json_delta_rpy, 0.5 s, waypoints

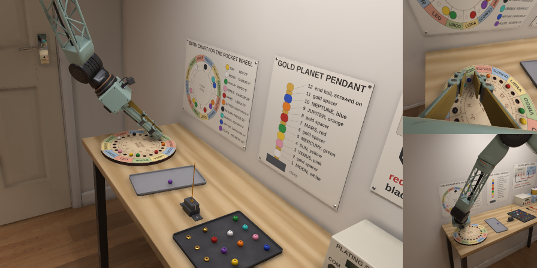R 869 485 40, 65 -30 -70, -41 -91 0, 23. Base. Camera 346 -567 564, 52 75 -41, 84 -54 8

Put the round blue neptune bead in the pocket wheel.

{"arm": {"position": {"x": 0.0, "y": -0.7, "z": 11.9}, "rotation": {"roll": 0.0, "pitch": 0.1, "yaw": 0.0}}, "base": {"forward": 0.1, "left": 0.0, "turn_left": 0.0}}
